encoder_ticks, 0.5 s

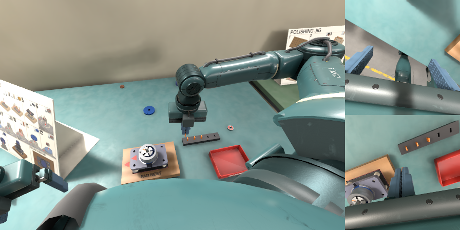R joints 84 63 -94 132 81 -86 98, 329 -225 119, 0 -2 -100, -46 -89 2, 2. L joints 102 58 -106 135 -89 82 -104, 318 200 154, -1 0 -100, 0 -100 0, 110. Torso joints 461. Base. Head -30 48. Camera 97 -40 527, 58 -33 -74, -50 -87 0
3006,2761,974,3552,2975,1072,3159,2,3207,2710,839,3582,1030,2976,862,110,461,0,0,2048,1707,2594

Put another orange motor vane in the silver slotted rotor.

3043,2491,1016,3474,3036,1028,3442,0,3207,2710,839,3582,1030,2975,862,110,461,0,0,2048,1707,2594
